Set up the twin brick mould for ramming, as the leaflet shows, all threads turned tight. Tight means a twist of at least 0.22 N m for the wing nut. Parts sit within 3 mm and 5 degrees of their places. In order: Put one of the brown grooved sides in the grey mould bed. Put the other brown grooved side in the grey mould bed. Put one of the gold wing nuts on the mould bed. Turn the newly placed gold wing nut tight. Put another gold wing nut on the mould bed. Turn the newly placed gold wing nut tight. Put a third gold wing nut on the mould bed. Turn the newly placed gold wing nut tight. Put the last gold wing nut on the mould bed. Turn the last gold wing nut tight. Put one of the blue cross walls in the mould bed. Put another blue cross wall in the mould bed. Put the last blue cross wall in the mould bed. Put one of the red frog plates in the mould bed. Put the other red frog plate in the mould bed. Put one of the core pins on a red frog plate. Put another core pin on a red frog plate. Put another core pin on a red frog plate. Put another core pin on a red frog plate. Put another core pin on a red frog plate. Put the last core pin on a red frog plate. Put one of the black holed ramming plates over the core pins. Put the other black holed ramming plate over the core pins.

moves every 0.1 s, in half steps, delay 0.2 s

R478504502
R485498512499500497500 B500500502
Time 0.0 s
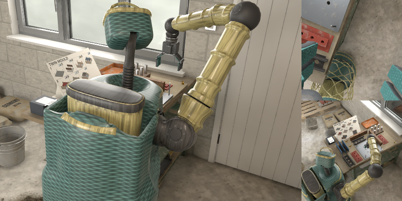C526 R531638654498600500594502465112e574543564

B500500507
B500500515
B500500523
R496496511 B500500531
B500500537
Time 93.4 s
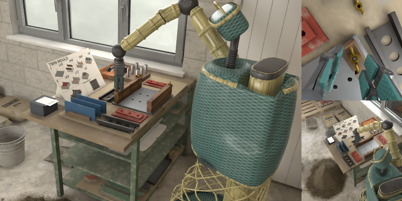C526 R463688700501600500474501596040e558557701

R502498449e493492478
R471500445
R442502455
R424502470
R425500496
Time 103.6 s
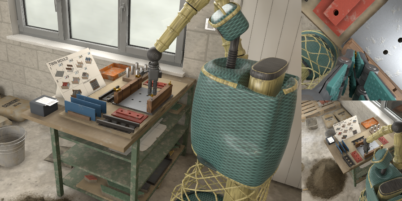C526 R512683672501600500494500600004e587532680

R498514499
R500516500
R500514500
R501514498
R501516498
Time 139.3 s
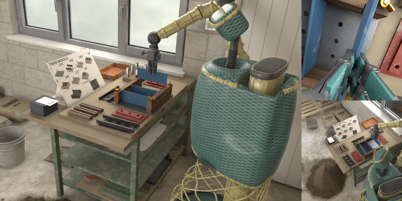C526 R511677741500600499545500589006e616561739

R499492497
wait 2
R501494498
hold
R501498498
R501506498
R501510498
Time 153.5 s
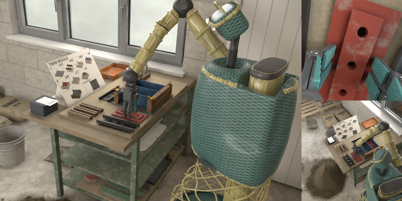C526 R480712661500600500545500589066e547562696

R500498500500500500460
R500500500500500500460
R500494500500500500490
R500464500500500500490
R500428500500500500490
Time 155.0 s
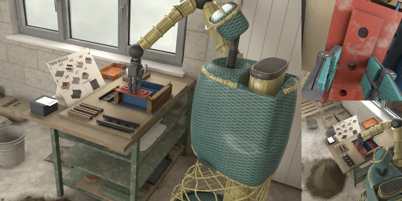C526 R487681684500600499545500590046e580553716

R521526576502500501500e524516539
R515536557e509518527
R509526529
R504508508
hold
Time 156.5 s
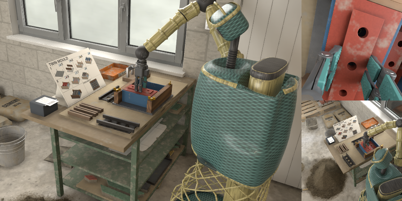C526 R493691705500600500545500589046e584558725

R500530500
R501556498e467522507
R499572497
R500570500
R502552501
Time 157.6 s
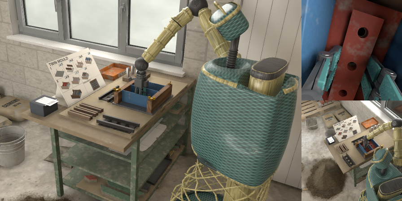C526 R493709705500600500545500590046e573565726

R500502500500500500507
hold
hold
R500494500
R500466500e525488503
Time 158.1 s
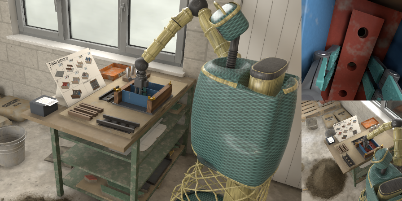C526 R493710705500600500545500590053e573565726

R500432500e544476503
R499410502e555468501
R497406508e555470501
R493416531e553484511
R489428560e547498522
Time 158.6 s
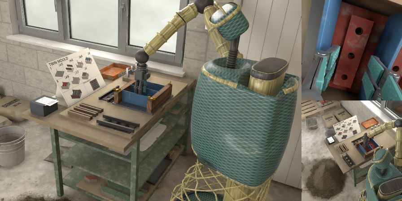C526 R493692706500600500545500590053e584559726

R485456586e532514533
R480482599e518526539
R478498605e507534539
R479502608e506536536
R480502606e502536535
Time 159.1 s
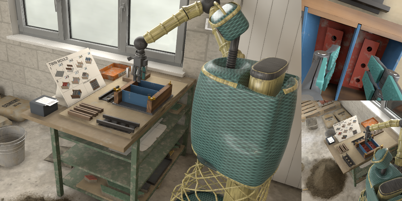C526 R489682729500600499544500590053e592563735

R480500606e499536532
R479500608e496536528
R480502606e492538527
R480500606e488538526
R480500606e485540524
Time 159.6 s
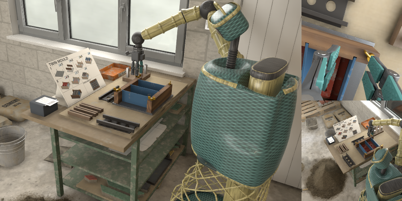C526 R484682758500600499544501590053e592573744

R480500606e481542523
R480502606e477542521
R478502605e472546519
R478500605e467548515
R478500605e463552514
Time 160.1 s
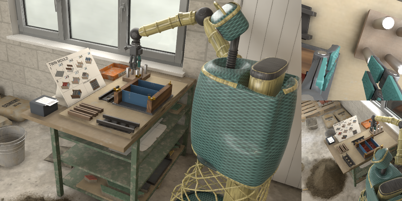C526 R479682787500600499544501590053e586585750

R479500603e457556512
R479500597e454558509
R481500585
R488500549
R494500515
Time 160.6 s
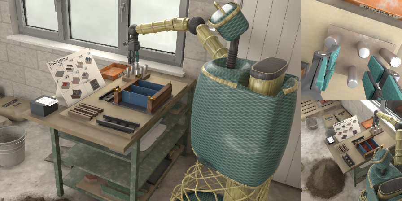C526 R475682814500600498545501590053e575601753

hold
hold
hold
hold
R499498497
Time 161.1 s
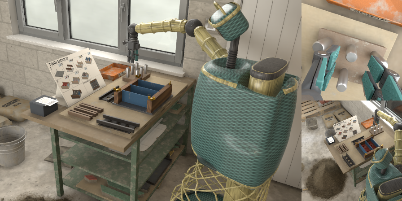C526 R474682816500600499545500590053e574602753

hold
hold
R499500497
hold
hold
R500534500500502500491
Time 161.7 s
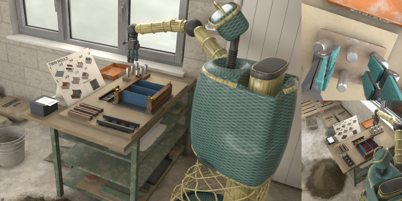C526 R474682816500600500545500590053e574602753

R498568499
R498580499
R500560500
R501530498
R501508498
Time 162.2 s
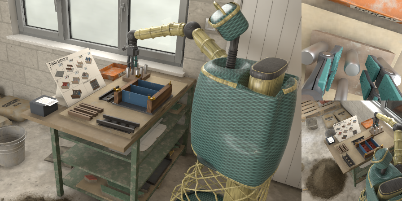C526 R474697816500600499545500589044e572608755

hold
hold
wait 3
R501496498
hold
hold
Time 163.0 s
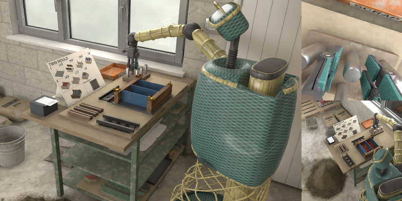C526 R474698816500600499545500589044e572608755

hold
R500500500500500500460
R500500500500500500460
R499498497500500500460
R499498497500500500477
R499492497
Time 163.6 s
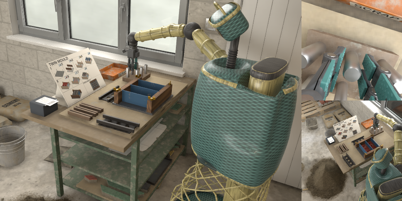C526 R474698816500600499545500589024e572608755

R500464500e506490500
R501428498e510474495
R501402492e510460489
R500394483e512452485
R501402462e519442484
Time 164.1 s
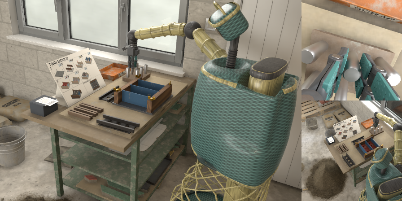C526 R474688816500600499545501589023e574603754

R505418440
R508442415
R508464398
R509486390e536446483
R509494390e532454484
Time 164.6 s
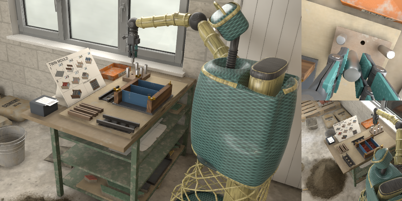C526 R475668800500600500545500589023e582585748

R509498390e524456481
R509498388e519458477
R510498386e515460476
R510498386e512462474
R509498388e506462472
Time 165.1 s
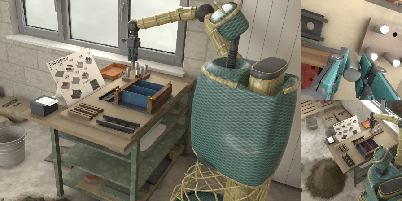C526 R477667771500600500545500589023e589573742

R508498388e503464469
R508498388e499466468
R509498388e497468467
R507500389e494470466
R507508394e487474467
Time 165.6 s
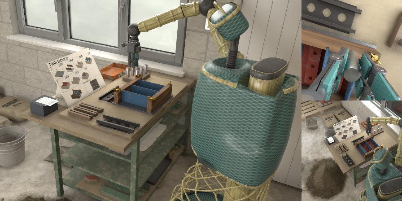C526 R479667741500600500545500589023e590563734

R508524405e481482472
R506542419
R504556442498498499500
R501564462
R501568479e467520503
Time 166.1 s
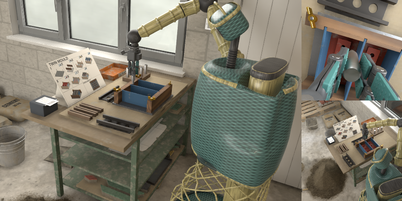C526 R481673715500600500545500589023e584558726

R502562490e472522507
R501536498
hold
hold
hold
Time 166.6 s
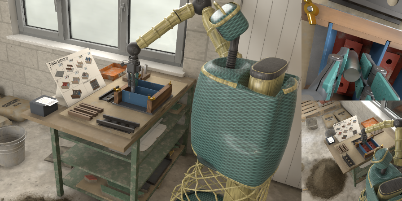C526 R481688712501600500544500590023e578562727

R499506497
R499514497
R501518498
R500518500
R500520500
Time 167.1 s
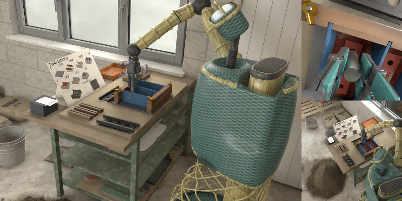C526 R481690711500600500545500590023e577563727

R500522500
R501524498
R501520498
R500512500e494508504
Re500506506
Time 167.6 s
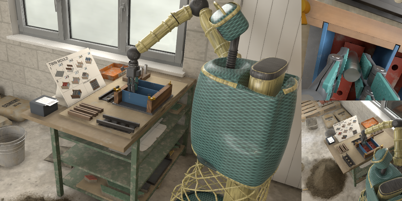C526 R481696711501600500545500590023e573565727

hold
hold
R501500498500500500521
hold
hold
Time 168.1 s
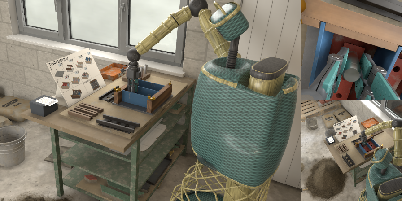C526 R481698711500600500545500590024e573566728

hold
R500494500
R499466504
R498436512
R493426536e539488510
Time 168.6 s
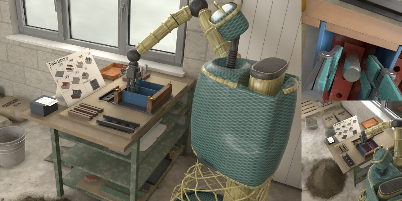C526 R481696711501600499545500590045e575565727

R487436563e536502524
R484462590e524518532
R481486602e510528536
R482498606e503536537
R479500608e500536534
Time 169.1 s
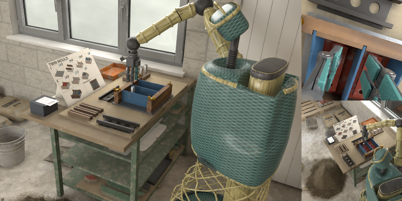C526 R478681727500600499545501590045e582566734

R481500608e497538531
R482500606e494538528
R482502606e490540526
R480502606e487540525
R480502606e483544523
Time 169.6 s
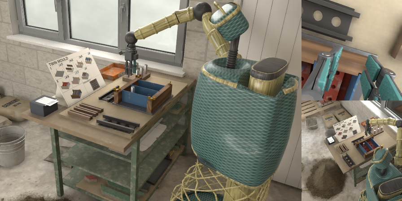C526 R473681756501600499544501590045e582577742

R480500606e480546520
R482500606e476548519
R481500604e471548515
R481500597e468550512
R484500584e469546508
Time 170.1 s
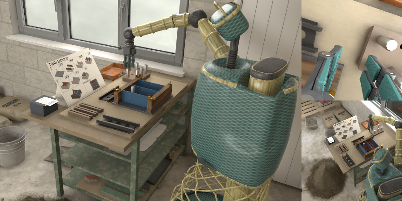C526 R469682786501600498545501590045e576590748

R490500550e480528503
Re492508499
hold
hold
hold
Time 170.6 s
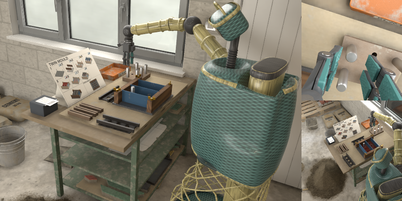C526 R467682800501600499545501590045e571597749

hold
R498500499
hold
hold
hold
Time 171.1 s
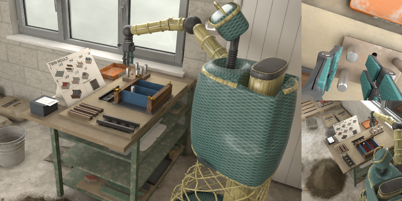C526 R466682800500600499545501590045e571597749

R500536500500502500500
R500570500
R500580500
R500560500e496528511
R501532498
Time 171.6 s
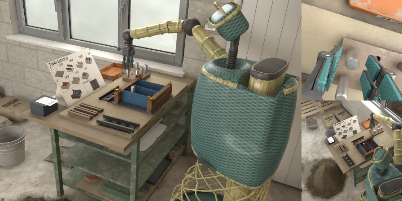C526 R466695801501600499545501589045e569601750

hold
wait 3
R501498498500500500460
R501498498500500500460
R500498500500500500460
hold
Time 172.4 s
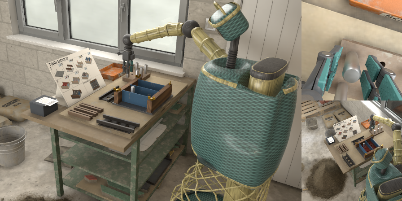C526 R466698800500600499545501589045e569604752

hold
R499500497500500500465
hold
hold
R501494498
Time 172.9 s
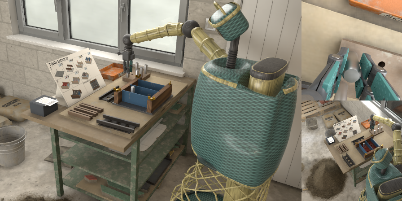C526 R466698801500600499545501589023e569604751

R501466498
R500430500
R500404494
R504400484e516454487
R509406469e526448486
R516418451e535442485
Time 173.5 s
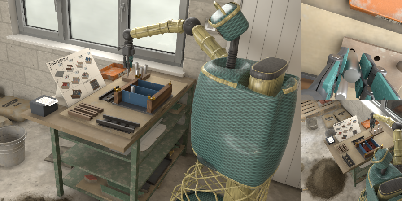C526 R466683800500600499545501589023e572595749

R521440425e542436484
R526460407e544438484
R529480400e544444484
R531492399e540450483
R532498397e537454482
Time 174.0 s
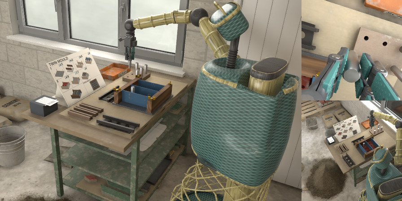C526 R471667782500600500545500589023e583579744

R532498397e533456480
R530498396e527458478
R530498396e524460477
R530498396e522462474
R532498397e519464473
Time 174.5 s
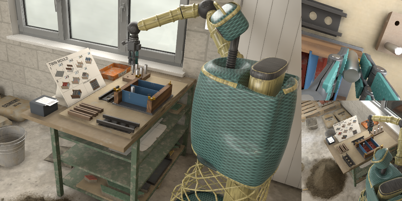C526 R479667754500600500545500589023e592567738

R532498397e515466471
R530498396e511466470
R529502398500500500500e507470469
R527510403e500474470
R525526415
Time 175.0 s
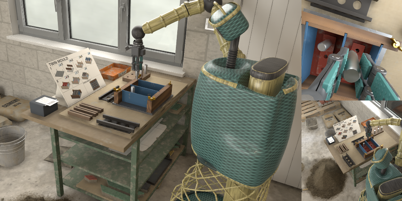C526 R487667726500600500545500589023e596557730

R520544429
R514558450
R510564467e468512499
R504564482
R503558492
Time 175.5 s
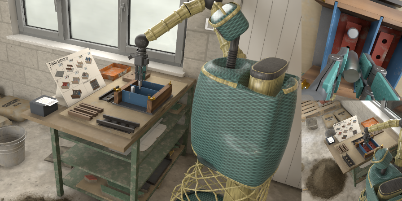C526 R493678707500600500545500589023e590555725

R501534496
hold
hold
hold
R498506499500498500500
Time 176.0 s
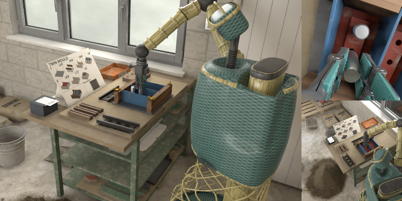C526 R493688705500600500545500589023e586557725

R498514499
R498518499500498500500
R501518498
R501520498
R500522500e487512506
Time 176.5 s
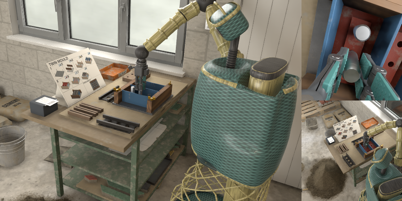C526 R493691705500600500544500590023e583558725

R500522500e489512507
R500520500e489510502
R501510498e494506500
hold
hold
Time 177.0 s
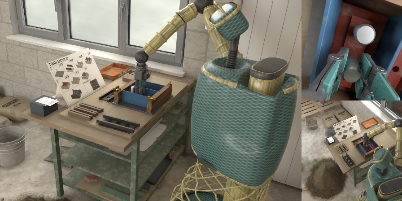C526 R493698705500600500544500590023e580560726

hold
hold
R500500500500500500521
hold
hold
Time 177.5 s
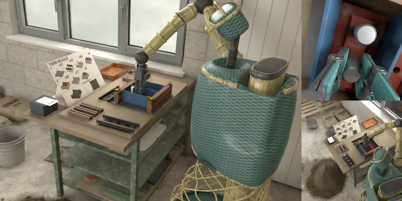C526 R493698705500600500544500590024e580561726

R501500498
R501482498
R500450500
R498428516
R494426540e547490517
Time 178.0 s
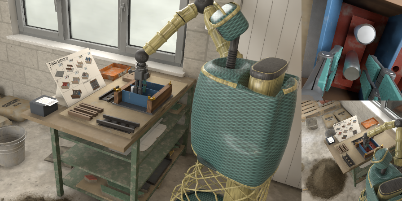C526 R493693705500600500544500590045e583559726

R490446569e540508530
R489476594e527522538
R489496605e517532540
R488502607e513532539
R488500607e510534538
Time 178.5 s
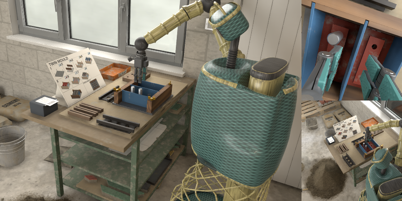C526 R491681725500600499544501590045e593561733

R487500604e506534534
R487500604e503534531
R486502606e500534530
R486500606e497534526
R489500605503502499500e495536526
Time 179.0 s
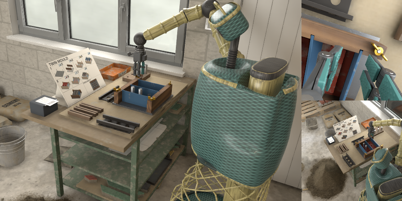C526 R488682754500600499544501590045e595571743

R487500604
R487500604
R487500600
R487500591
R492500567
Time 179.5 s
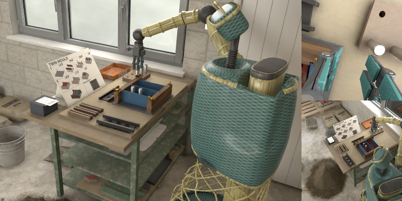C526 R485682782501600499545500589045e592581750

R495500530
hold
hold
hold
hold
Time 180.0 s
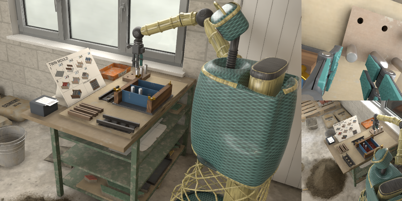C526 R484682791501600500545500589045e590585751

R500536500e498520512
R500570500
R499580502500502500500
R498560499
R500530496
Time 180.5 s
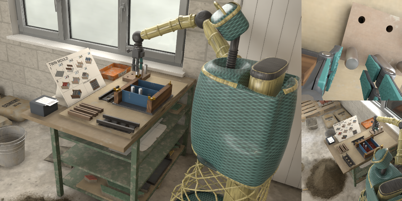C526 R484694792501600500545500589045e588590753

R501508498
hold
hold
R501500498500500500460
R499498497500500500460
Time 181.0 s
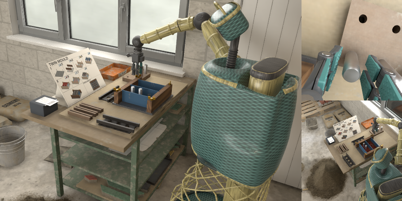C526 R484698792501600500546500589045e587591754

R500498500500500500460
R500500500500500500472
R500494500
R500464500
R499428497e518474492
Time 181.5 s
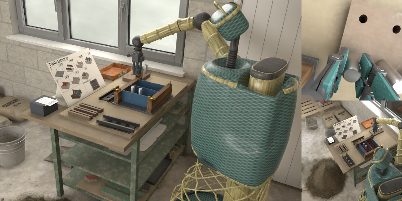C526 R484698792501600500546500589023e587591754

R501400492e522464487
R502394484e521458482
R505404463
R510418440
R515442414
